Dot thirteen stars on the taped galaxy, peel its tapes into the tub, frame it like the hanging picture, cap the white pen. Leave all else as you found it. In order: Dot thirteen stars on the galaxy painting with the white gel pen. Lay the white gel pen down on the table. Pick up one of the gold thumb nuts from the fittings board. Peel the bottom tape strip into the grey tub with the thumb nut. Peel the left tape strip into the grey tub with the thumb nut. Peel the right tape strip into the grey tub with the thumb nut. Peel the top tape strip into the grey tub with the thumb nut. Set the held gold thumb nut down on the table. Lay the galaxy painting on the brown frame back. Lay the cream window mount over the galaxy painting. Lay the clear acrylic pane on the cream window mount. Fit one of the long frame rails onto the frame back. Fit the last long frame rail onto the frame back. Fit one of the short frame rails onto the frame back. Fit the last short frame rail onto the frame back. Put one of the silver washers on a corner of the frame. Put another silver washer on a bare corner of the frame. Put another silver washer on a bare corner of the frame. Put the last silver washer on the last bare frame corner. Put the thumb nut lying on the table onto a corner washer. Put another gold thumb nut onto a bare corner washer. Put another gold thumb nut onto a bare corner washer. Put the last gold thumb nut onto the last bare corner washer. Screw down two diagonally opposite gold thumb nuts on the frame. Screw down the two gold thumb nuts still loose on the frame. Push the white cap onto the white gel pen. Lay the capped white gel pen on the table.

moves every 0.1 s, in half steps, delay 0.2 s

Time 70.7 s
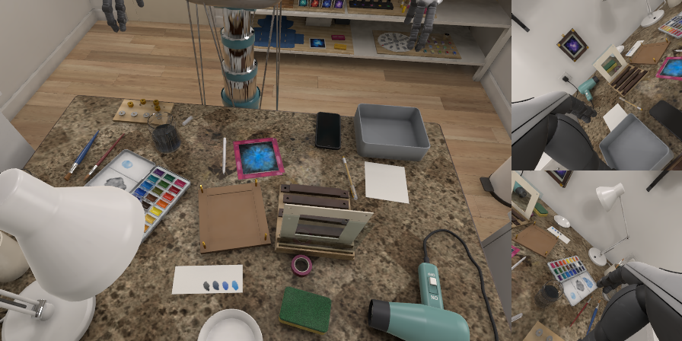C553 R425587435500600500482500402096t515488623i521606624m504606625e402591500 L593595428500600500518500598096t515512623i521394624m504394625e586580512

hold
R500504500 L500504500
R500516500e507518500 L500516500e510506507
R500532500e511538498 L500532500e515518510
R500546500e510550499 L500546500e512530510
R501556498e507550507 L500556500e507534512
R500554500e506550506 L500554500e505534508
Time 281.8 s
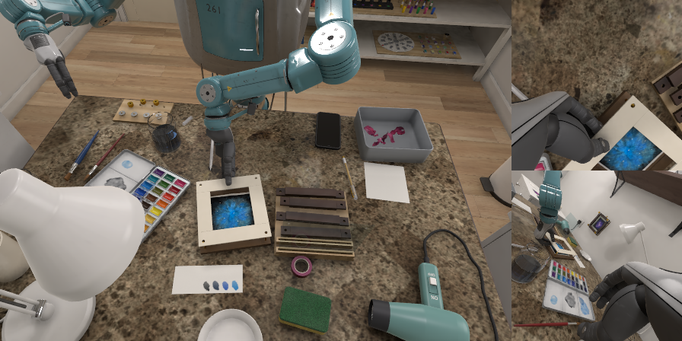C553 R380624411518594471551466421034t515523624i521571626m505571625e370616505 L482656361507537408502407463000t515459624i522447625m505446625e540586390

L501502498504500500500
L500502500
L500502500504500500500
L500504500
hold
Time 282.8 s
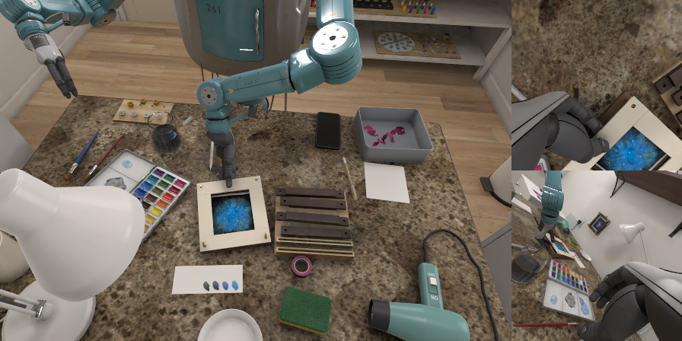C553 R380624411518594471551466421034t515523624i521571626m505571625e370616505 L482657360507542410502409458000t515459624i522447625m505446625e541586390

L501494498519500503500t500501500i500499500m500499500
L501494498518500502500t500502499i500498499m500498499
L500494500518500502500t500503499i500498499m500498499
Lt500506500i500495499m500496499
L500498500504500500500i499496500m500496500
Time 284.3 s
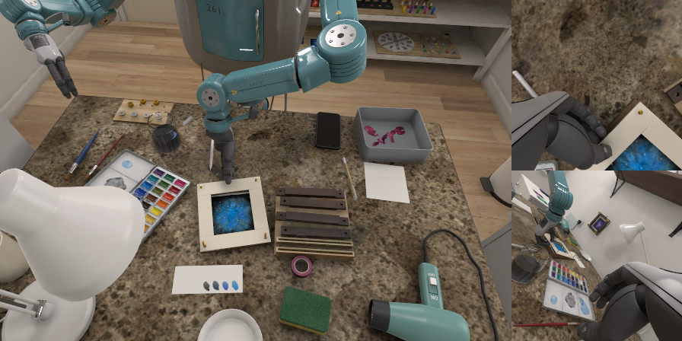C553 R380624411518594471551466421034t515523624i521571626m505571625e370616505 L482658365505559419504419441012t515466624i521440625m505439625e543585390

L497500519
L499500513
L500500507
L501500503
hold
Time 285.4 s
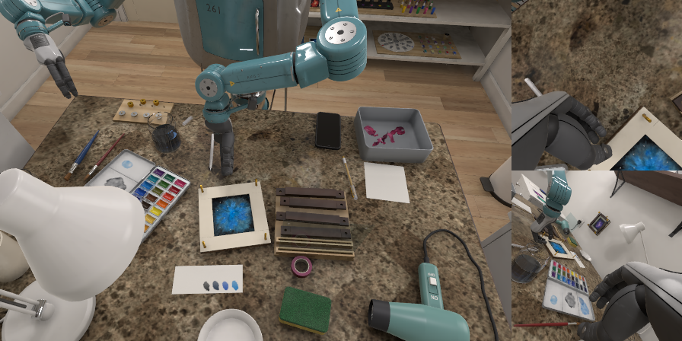C553 R380624411518594471551466421034t515523624i521571626m505571625e370616505 L481653369505559419505419441013t515467624i521439625m504439625e543583389

L553442463509438568500
L560450455510432576500
L560454455510432576500e633504553
L561454454512430574500e614502560
L560454451511426571500e597504560
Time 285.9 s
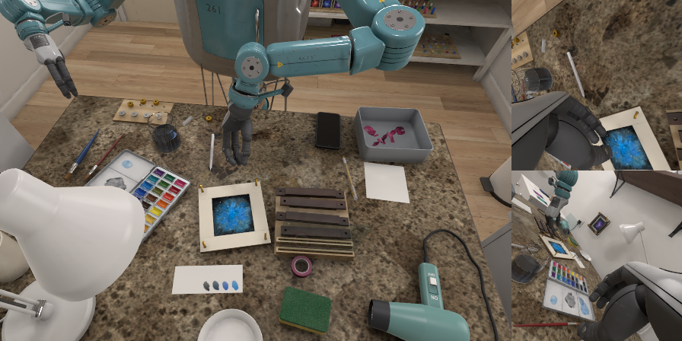C553 R380624411518594471551466421034t515523624i521571626m505571625e370616505 L494635361508569428571445456014t515468624i521439625m504439625e577580397

L561456449512422565500
L561458447516418560500
L561460442520414554500
L562462438525412550500
L561462435528410545500
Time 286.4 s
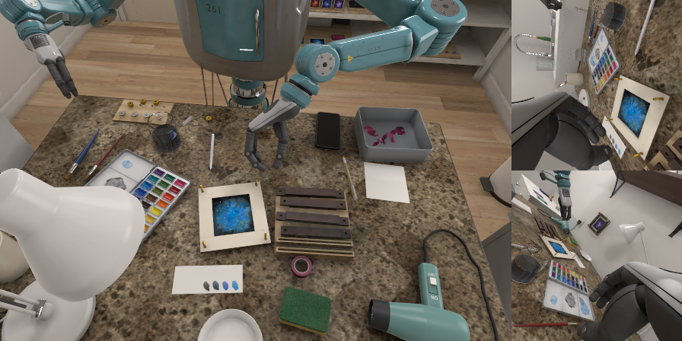C553 R380624411518594471551466421034t515523624i521571626m505571625e370616505 L508625350509580440599498511014t515468624i521439625m504439625e594581409

L561462435532410540500
L561462435533410538500e483490482
L561466432531412537500e476490478
L549478420527424532500e461494468
L535492413520442525500
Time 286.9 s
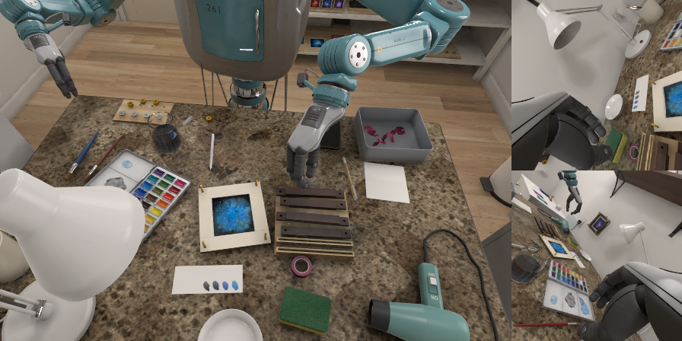C553 R380624411518594471551466421034t515523624i521571626m505571625e370616505 L527614333508597476547518587014t515468624i521439625m504439625e593579408

L515504426510468514500
L500510448502488504500
L496508473
L497504491
hold
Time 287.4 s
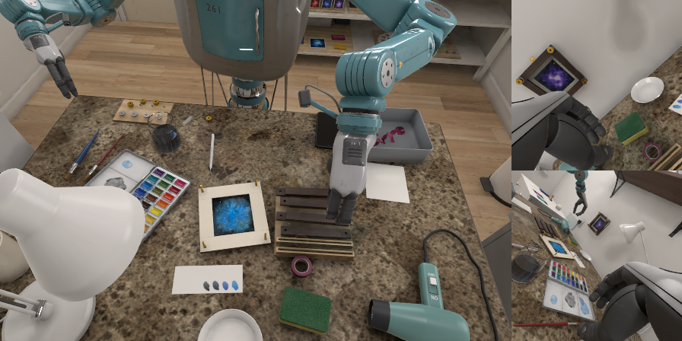C553 R380624411518594471551466421034t515523624i521571626m505571625e371616505 L533614317498600490511510599014t515468624i521439625m504439625e583580401

hold
L499506497
L498512492
L497518491
L498524492
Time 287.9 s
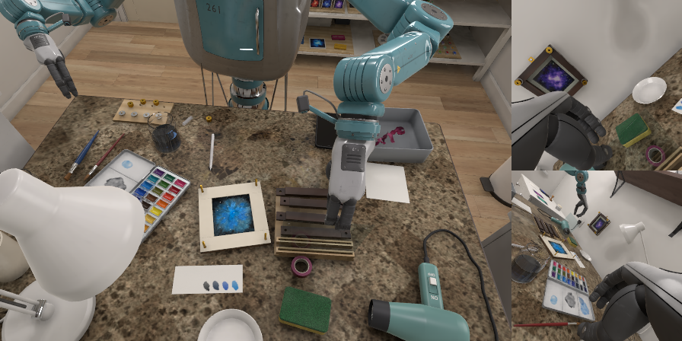C553 R380624411518594471551466421034t515523624i521571626m505571625e371616505 L533615315499599489511511599014t515468624i521439625m504439625e582581400

L498526499
L500524504
L502520508
L502518511
L501512510
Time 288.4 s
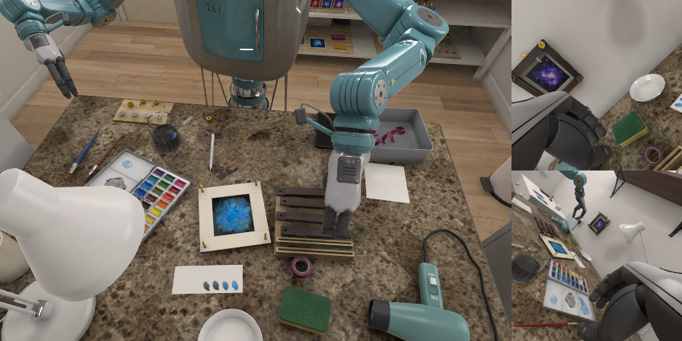C553 R380624411518594471551466421034t515523624i521571626m505571625e371616505 L532621314499599489511511599014t515468624i521439625m504439625e582583400

L500508507
hold
hold
hold
Lt500495500i500503500m500505500
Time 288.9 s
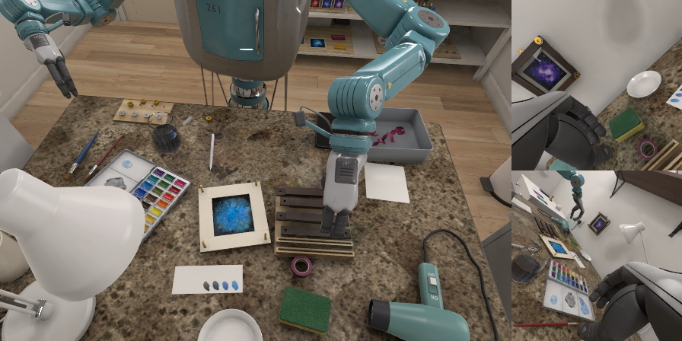C553 R380624411518594471551466421034t515523624i521571626m505571625e371616505 L532623316499599489511511599014t515468624i521439625m504439625e583584401

hold
Li500504500m500505500
Lt500496500i500504500m500505500
Lt500496500i500504500m500505500
Lt500496500i500504500m500505500
L500502500t500501500i500504500m499500500
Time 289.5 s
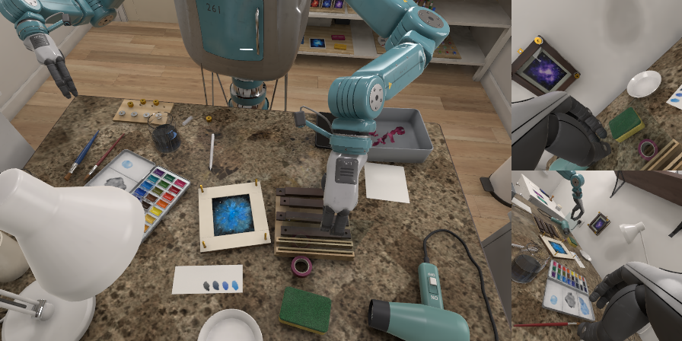C553 R380624411518594471551466421034t515523624i521571626m505571625e371616505 L532623316499599489511511599003t515462624i521443625m504445625e583584401

Li500504500
Lt500492498i500503499m500503499
Lt502478492i499509495m501508496
Lt504469486i499516492m501511495
L500500500t504468484i498519490m501512493
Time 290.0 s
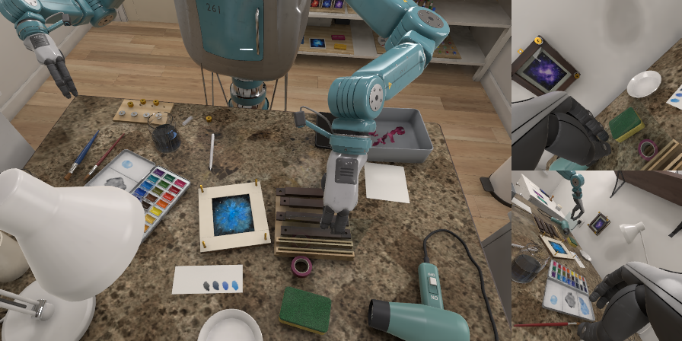C553 R380624411518594471551466421034t515523624i521571626m505571625e371616505 L532623316499599489511511599000t515461625i521447625m504447626e583584401

hold
Li493517491
Li495518491
hold
hold
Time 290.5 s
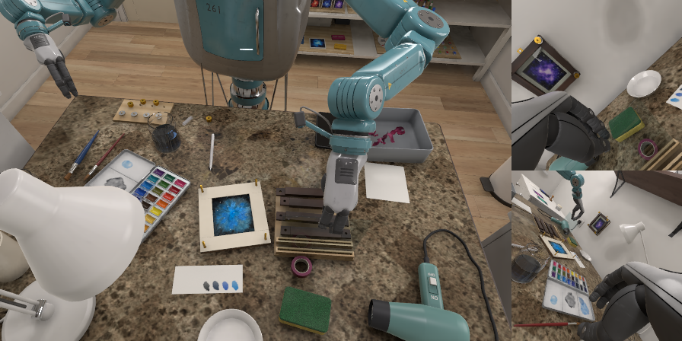C553 R380624411518594471551466421034t515523624i521571626m505571625e371616505 L532624316499599489511511599000t516459624i523447625m505447625e583584401

L500490500
L500480500
L500460500
L499446502498504499500
L488436511490524493500
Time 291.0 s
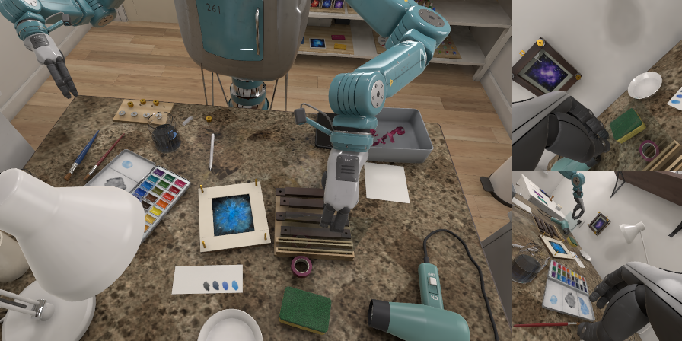C553 R380624411518594471551466421034t515523624i521571626m505571625e371616505 L532619316499599489511511599000t516459624i522447625m505447625e583583401

L476440523481548485500
L465456532473566480500e535482520
L462476537468578477500
L459488540466582475500
L461490539466584475500
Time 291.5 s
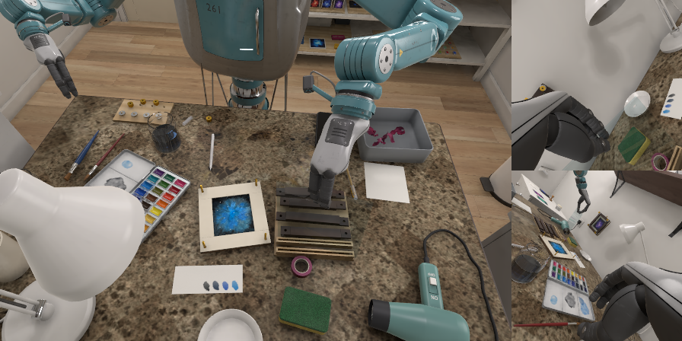C553 R380624411518594471551466421034t515523624i521571626m505571625e371616505 L526607322504595470555523580000t516459624i522447625m505447625e589578405

L461492539465584473500
L461492539465584473500
L459496540466582468500
L458502542466578464500
L455510544466576457500
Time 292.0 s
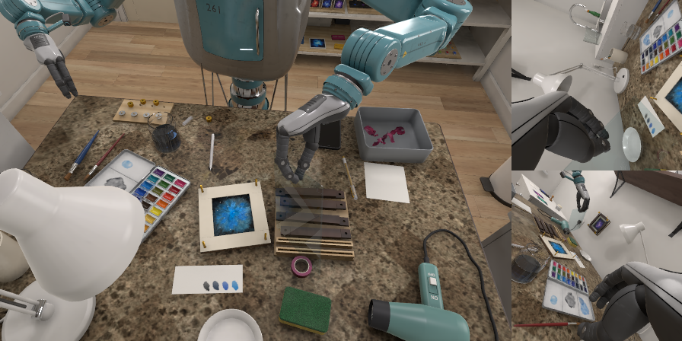C553 R380624411518594471551466421034t515523624i521571626m505571625e370616505 L515604331493581442598517512000t516459624i522447625m505447625e593577408

L451518547464570448500e474494478
L446532551464558438500e463486469
L444544554462544430500e448490462
L442560556460532422500
L444566557457520420500
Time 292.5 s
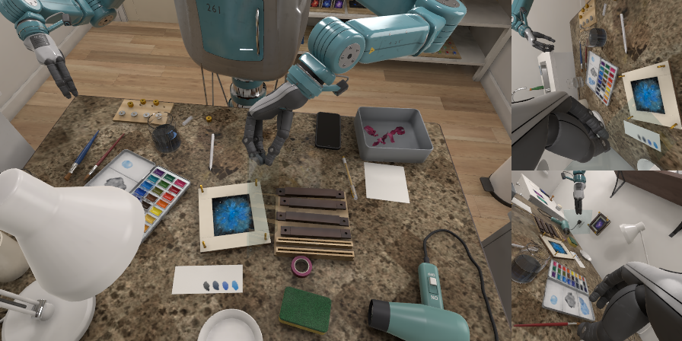C553 R380624411518594471551466421034t515523624i521571626m505571625e370616505 L503609342490567426587469461000t516459624i522447625m505447625e588576403

L444570557454514420500
L444572557454514420500
L448578554457514422500
L454582549462512430500
L468580534471508453500
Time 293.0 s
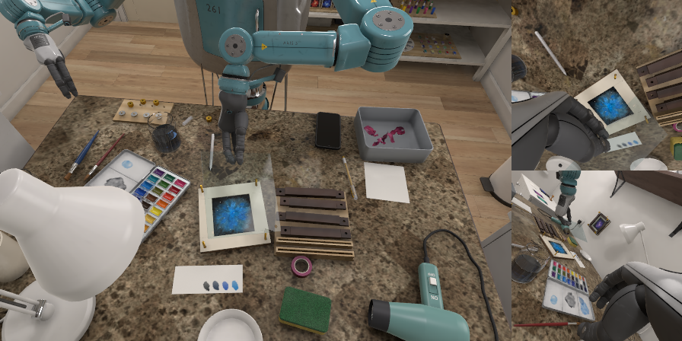C553 R380624411518594471551466421034t515523624i521571626m505571625e370616505 L487628357513527405525406477000t516459624i522447625m505448625e553581390

L485574519485504476500
L496558507
L499542502499500497500e488516507
L500522500t504470485
hold
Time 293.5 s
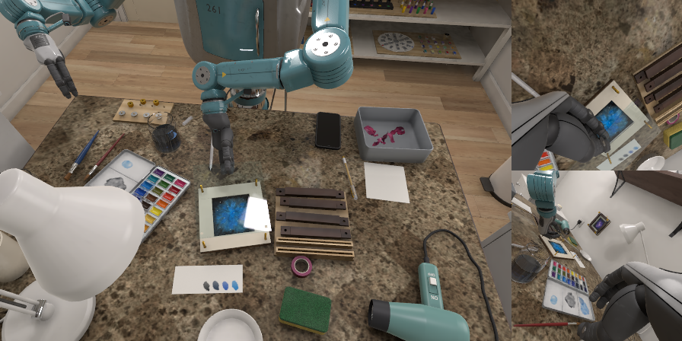C553 R380623411518594471551466421034t515523624i521571626m505571625e370616505 L483643361514510402502401490000t516459624i522447625m505448625e537590391

hold
hold
L500502500500500496500
L499504502502502489500
L498510503505502489500
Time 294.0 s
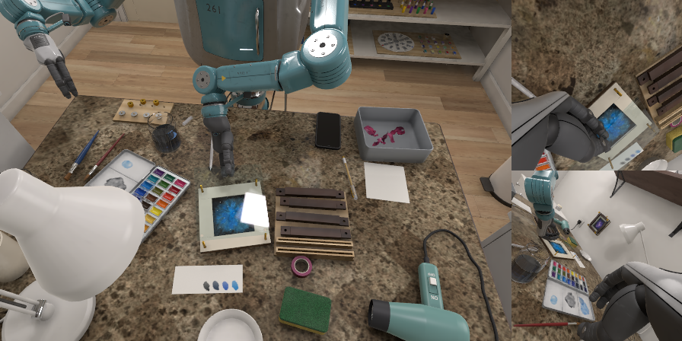C553 R380624411518594471551466421034t515523624i521571626m505571625e370616505 L483645361514510402501401490000t517459624i522447625m505448625e536590392

L499514502505500489500
L500520500506500494500
L499522502506500499500
L500520500506500502500
L499520502507500500500
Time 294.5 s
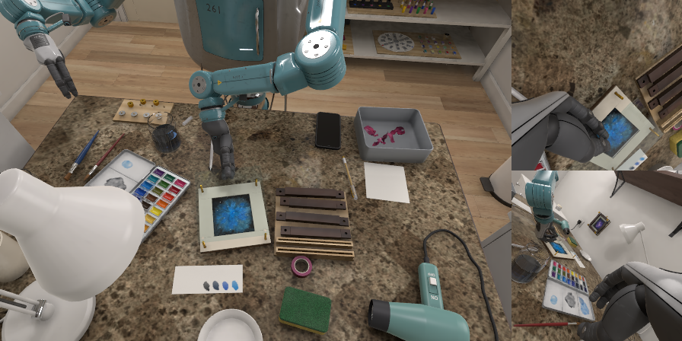C553 R380624411518594471551466421034t515523624i521571626m505571625e370616505 L482649362514514402493401485000t517459624i522447625m505448625e534591392

L500520500507500500500
L500518500511500502500
L500512500517500504500
L501506498522500502500
L499502497522500502500
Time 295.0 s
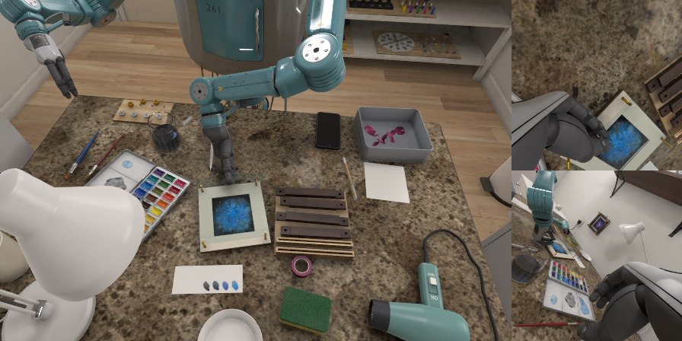C553 R380624411518594471551466421034t515523624i521571626m505571625e370616505 L482654362514523404494403476000t517459624i522447625m505448625e535593393

L501502498515500503500
L500500500508500503500i497520490
L500500500
hold
hold
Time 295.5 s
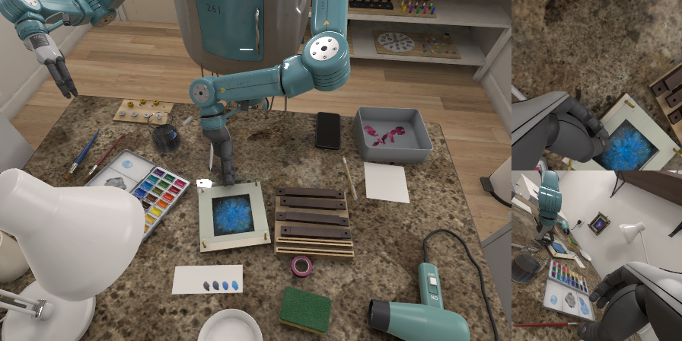C553 R380624411518594471551466421034t515523624i521571626m505571625e370616505 L482655362514534407496407465000t517458624i522446625m505447625e537592392

L500502500
hold
L499502497
L499502494
L499502494503500499500
L500504496
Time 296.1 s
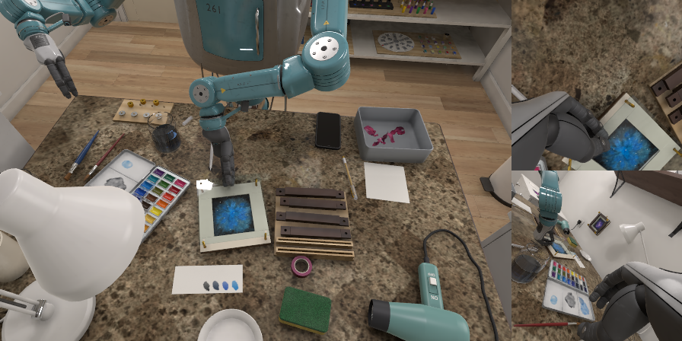C553 R380624411518594471551466421034t515523624i521571626m505571625e370616505 L482655361514534407496406465000t517458624i521446625m505447625e537592392

L499504497504500500500
L501504498504500500500m500514493
L501502498504500500500
L501502498
Lm496514492
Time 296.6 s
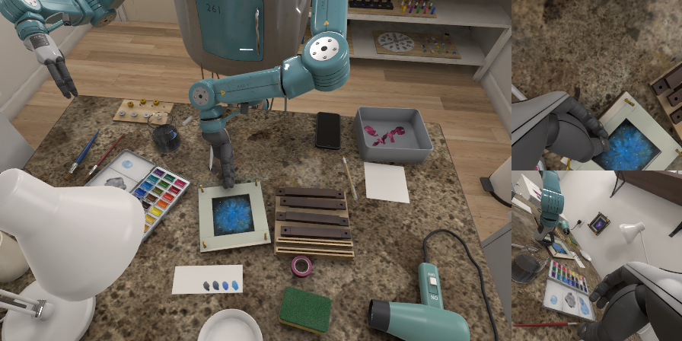C553 R380624411518594471551466421034t515523624i521571626m505571625e370616505 L482656360514537408496407462000t517458624i521446625m508447626e537592392

hold
hold
L500500500507500500500t501485494i499510496m497507496
L500498500513500501500t500499500i499500500m500501500
L500496500517500504500t500501500i500499500m501499500
L501494498517500504500t500501500i500499500m501499500
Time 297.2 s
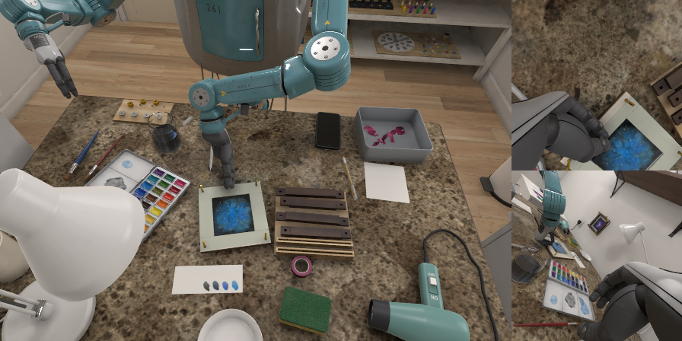C553 R380624411518594471551466421034t515523624i521571626m505571625e370616505 L482657360513542410496410457000t517459624i522445625m508447626e538592392

L501494498516500501500t500501499i500498499m501498499
L498494499516500501500t500502499i500498499m501498499
L498494499517500504500t499506500i499495500m499495499
L500494500515500503500t498506500i499495500m496496499
L501498503509500501500t498504501m497498500
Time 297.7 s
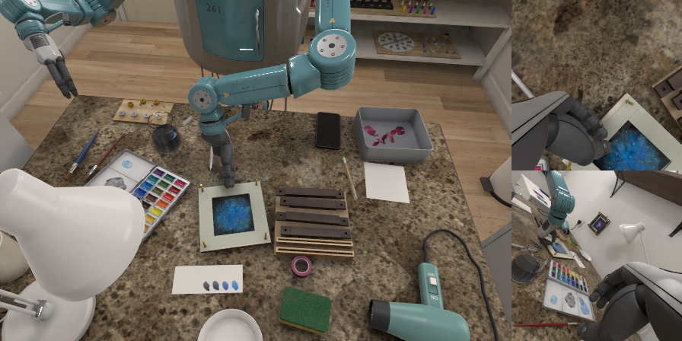C553 R380624411518594471551466421034t515523624i521571626m505571625e370616505 L482656360512554417498416445004t517462624i522442625m510443626e539591392

L498500506i499500500m497499500
L499502509i500501500m498500500
L500504512m498500500
L500506512
L497506512
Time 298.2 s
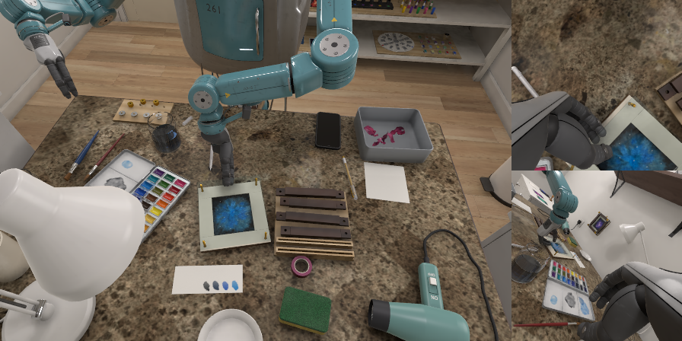C553 R380624411518594471551466421034t515523624i521571626m505571625e370616505 L482656362512559420499419441013t515467625i521439625m505440625e540590392

L497506512
L499506513
L498504518
L498502522
L499500521
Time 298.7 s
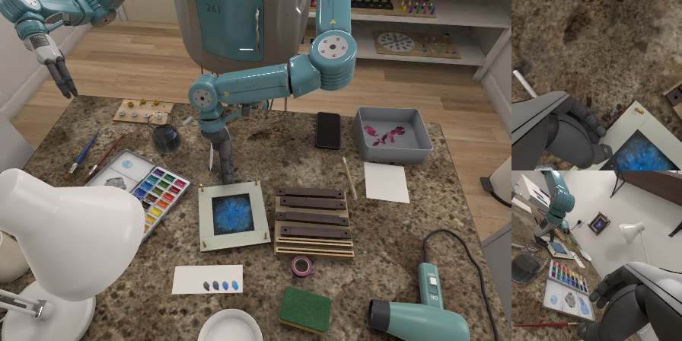C553 R380624411518594471551466421034t515523624i521571626m505571625e370616505 L481657366512558420499419441013t515467625i521439625m504439625e540592392

L499500513
L498500506
hold
hold
L501482503t500502500i500498501m500498500e500484496
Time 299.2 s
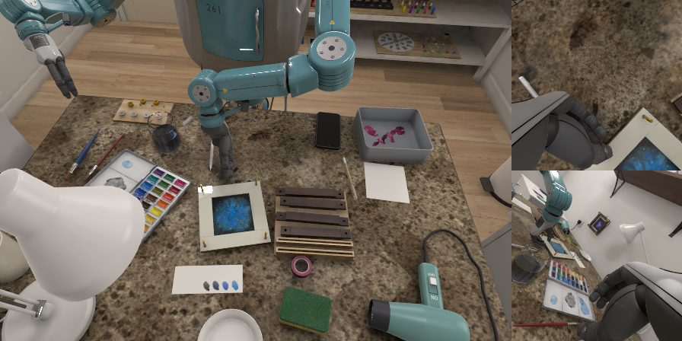C553 R380624411518594471551466421034t515523624i521571626m505571625e370616505 L481657369512558420499419441013t515467625i521439625m504439625e539592392

L501460506501498503500t500507500i500494501m500493500
L510438507503488514500i500494500
L523428508502474530500
L541434507503456550500
L555448507506444568500
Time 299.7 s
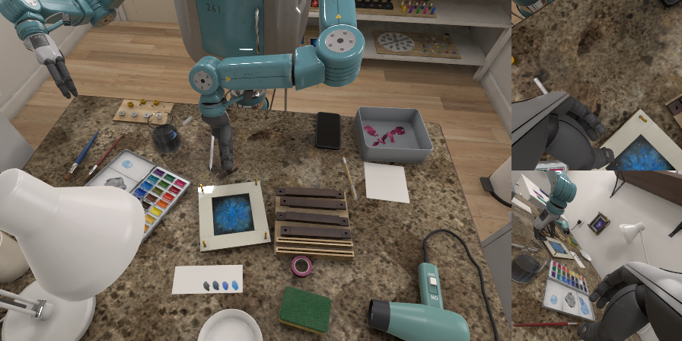C553 R380624411518594471551466421034t515523624i521571626m505571625e371616505 L482648370512560421508420440024t515473625i521434626m504433625e542588391

L562458507506436575500
L563462505508434576500
L563466503507432574500
L565472499506430571500
L565482495510426566500
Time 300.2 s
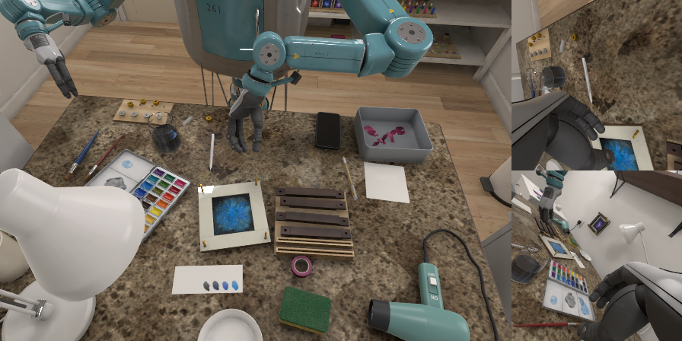C553 R380624411518594471551466421034t515523624i521571626m505571625e371616505 L499635373510572432584457468026t515474625i521433625m504433625e583588403

L564490489513422561500
L561500483517418554500
L563510476521416549500
L563520469527412543500
L563526465532410540500e512498515
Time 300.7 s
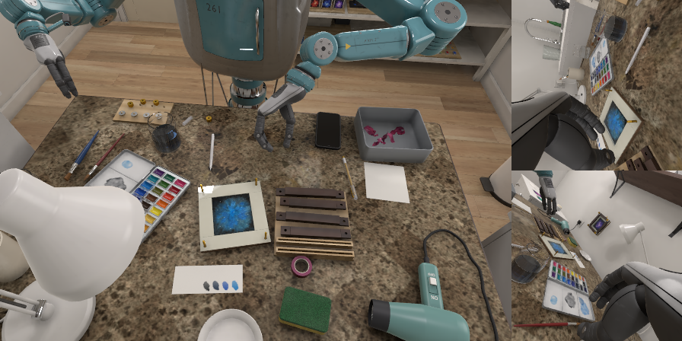C553 R380624411518594471551466421034t515523624i521571626m505571625e371616505 L516633370512585449593508535026t515474625i521433625m504433625e603587421

L563530462533410538500e504500505
L564534460532412535500
L564544460533414533500
L558552466531422530500
L535552480519452519500
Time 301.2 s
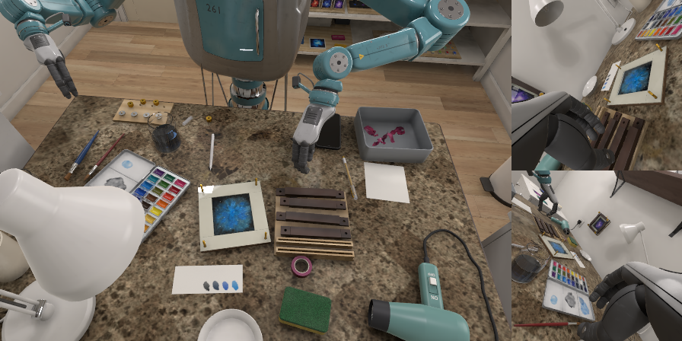C553 R380624411518594471551466421034t515523624i521571626m505571625e370616505 L531641363508598482541513590026t515474625i521433625m504433625e604587423

L513544492506482506500
L503526499500496500500
hold
hold
hold
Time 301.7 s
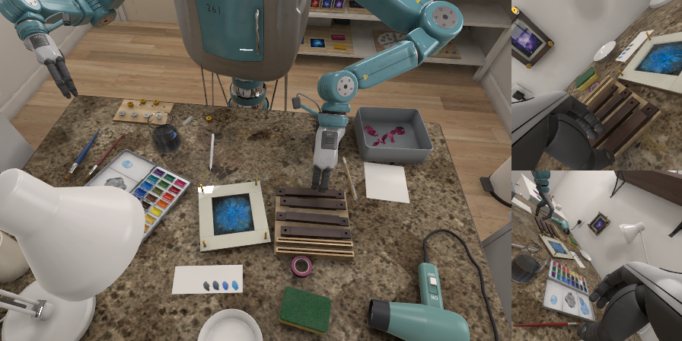C553 R380624411518594471551466421034t515523624i521571626m505571625e370616505 L537651360500600495511505599026t515474625i521433625m504433625e603591423

hold
hold
L498500499
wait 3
L497508498500498500500
L492518495500496500500
L488530492502492501500
L487534491500490500500
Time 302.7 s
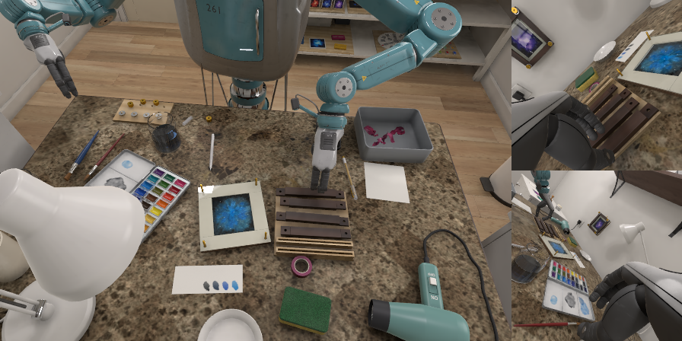C553 R380624411518594471551466421034t515523624i521571626m505571625e370616505 L536653359500600495510505599026t515474625i521433625m504433625e602593423

L492528495
L497518498500498500500
L501512503
L501510506
L500508507
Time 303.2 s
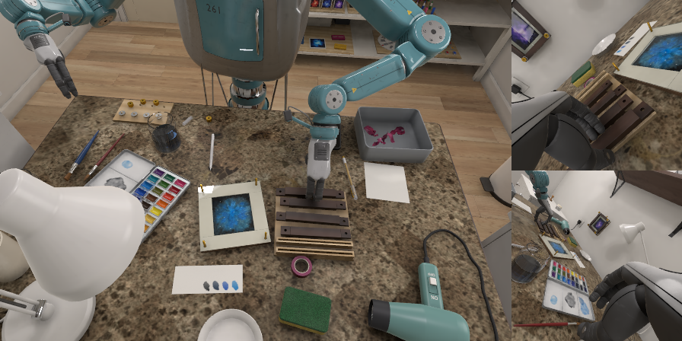C553 R380624411518594471551466421034t515523624i521571626m505571625e370616505 L534659358500600495505505600026t515474625i521433625m504433625e598598422

L500506504
L501504503
hold
hold
hold
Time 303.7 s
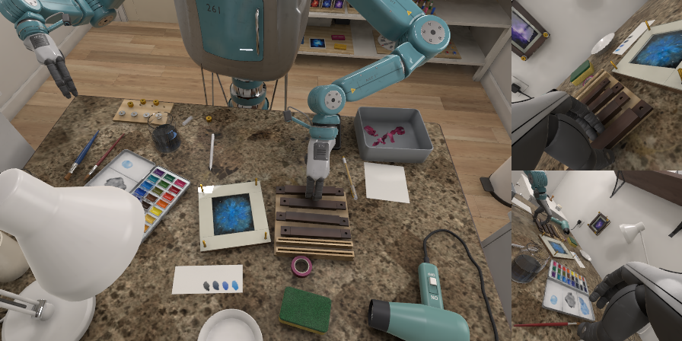C553 R380624411518594471551466421034t515523624i521571626m505571625e370616505 L534660359500600495505505600026t515474625i521433625m504433625e599598422

Lt500492500i500505500m500504500
hold
L500502500i500505500m500505500
Lt500496499i500502500m500501500
Lt501491497i499505498m500502499
Lt501485495i499509497m500504498
Lt501484495i499510497m500505498
Li500510497
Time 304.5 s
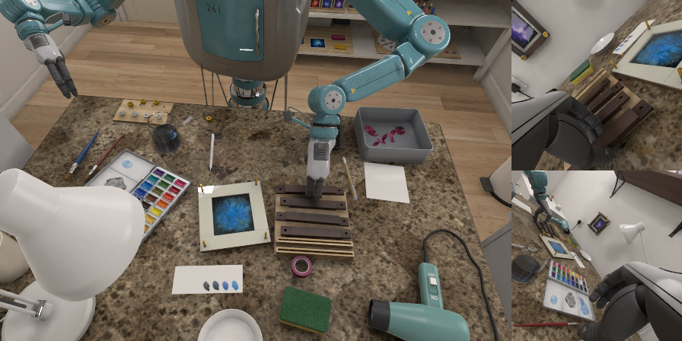C553 R380624411518594471551466421034t515523624i521571626m505571625e370616505 L534660359500600495505505600018t515469625i521436626m504436625e599598422

hold
hold
L500476500
L497448498500502500500
L481422492500512500500e503468485
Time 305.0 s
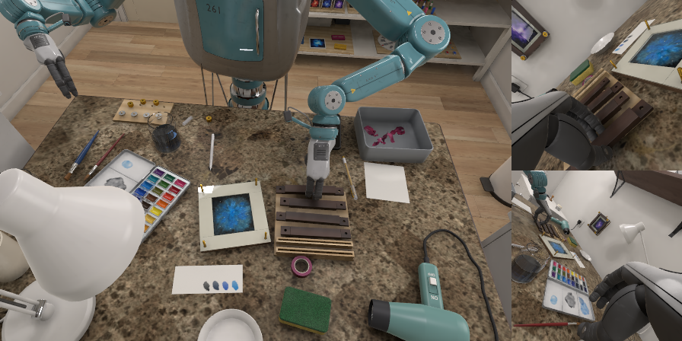C553 R380624411518594471551466421034t515523624i521571626m505571625e370616505 L534660359500600495505505600017t515468625i521436625m504436625e599598422

L457414486500524500500e493472474
L426438478500544500500
L400472474500560500500
L388492468500566500500
L385498468500568500500
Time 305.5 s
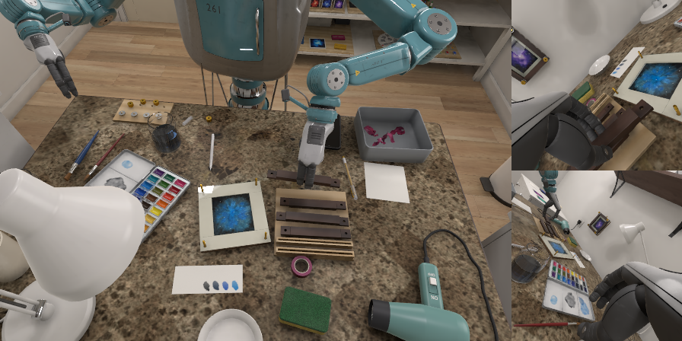C553 R380624411518594471551466421034t515523624i521571626m505571625e370616505 L526644356499600495523505597017t515468625i521436625m504436625e597593417

L385500468499570502500
L388500468499570502500
L388498468499568502500
L388500468500568500500
L395508470500564500500
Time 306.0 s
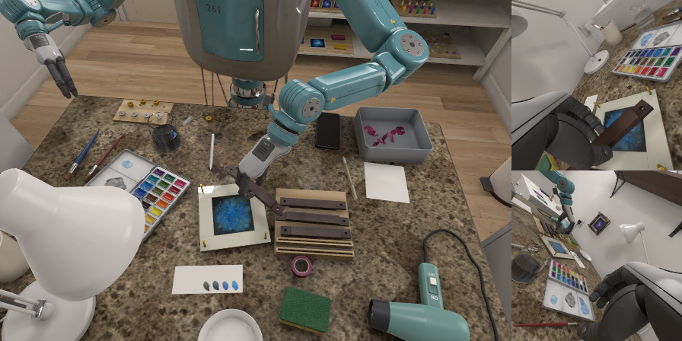C553 R380624411518594471551466421034t515523624i521571626m505571625e370616505 L493643347496600498580505560017t515468625i521436625m504436625e572597400

L404514471497558501500
L430526479497542501500
L465544492497522501500
L492542497
L501522498500502500500
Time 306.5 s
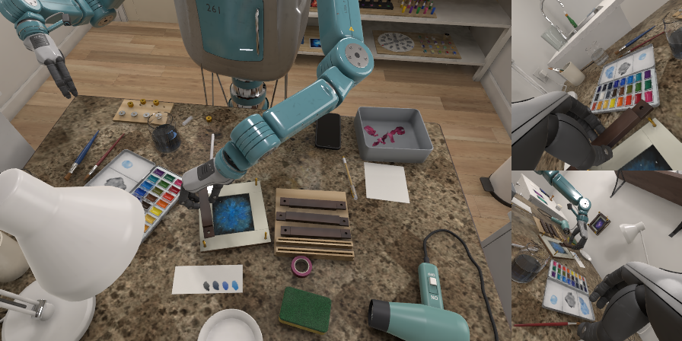C553 R380624411518594471551466421034t515523624i521571626m505571625e370616505 L469645340495600500598505518017t515468625i521436625m504436625e545596393

hold
hold
hold
hold
hold
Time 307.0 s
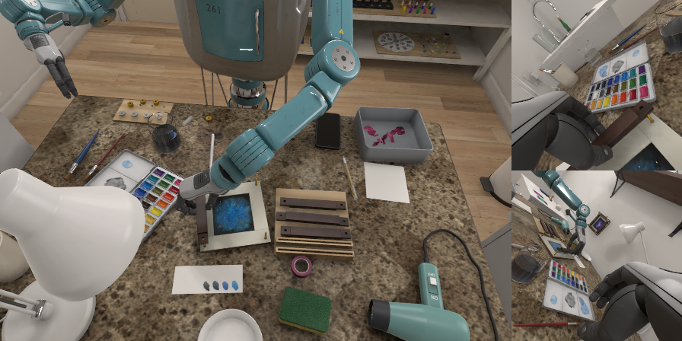C553 R380624411518594471551466421034t515523624i521571626m505571625e370616505 L468651340495600500599505514017t515468625i521436625m504436625e541598394

L503500499
hold
hold
hold
L497506501498502499500
L497512501498502496500
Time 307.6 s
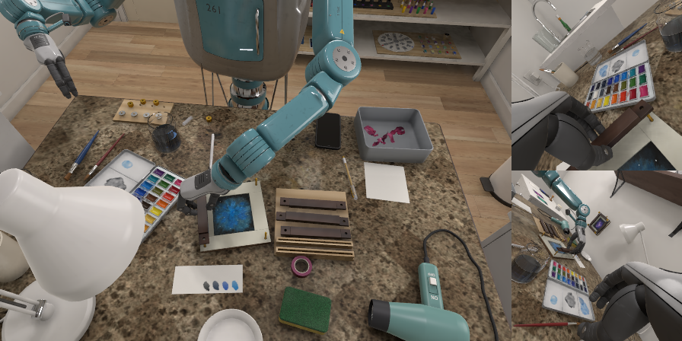C553 R380624411518594471551466421034t515523624i521571626m505571625e370616505 L469651340495600500599505514017t515468625i521436625m504436625e541598394

L497510501498502496500
L498506499
hold
L497502501
L499502502
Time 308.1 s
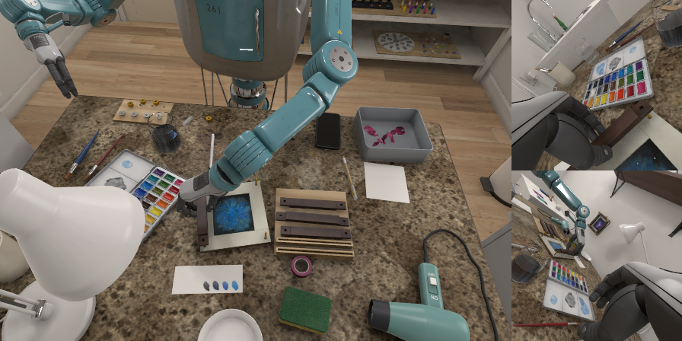C553 R380624411518594471551466421034t515523624i521571626m505571625e370616505 L468653340497600498599503512017t515468625i521436625m504436625e540598394

L500504500
L501506498
L500506500
hold
hold
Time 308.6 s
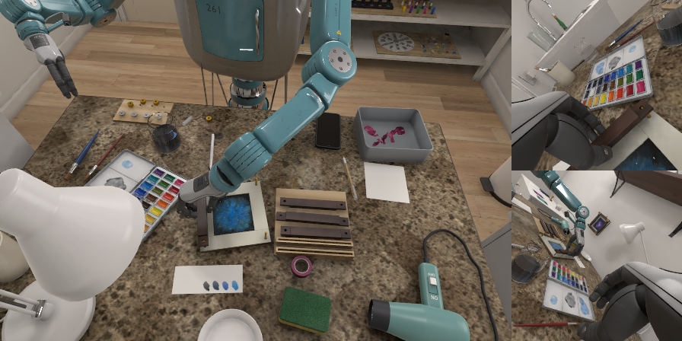C553 R380624411518594471551466421034t515523624i521571626m505571625e370616505 L468654340497600498599503513017t515468625i521436625m504436625e539598395

hold
L500504500
L501508498500498500500
L501508498
L501506498
L500504500
